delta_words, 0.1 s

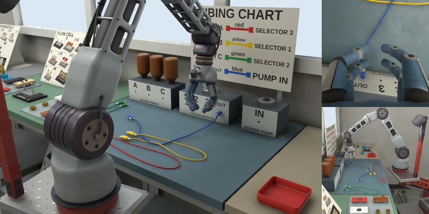R 126 423 1115, -9 98 -16, -88 0 48, 24, tips 18 -20 146, 18 20 146, -18 21 147, -18 -20 147. Base. Camera 512, -1 35 94, 100 3 0

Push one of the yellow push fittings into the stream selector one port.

R left 52 up 4 near 11 tipnear 1 ccw 17 open 1t500500500i500500500m500500500r500500500 B500500500
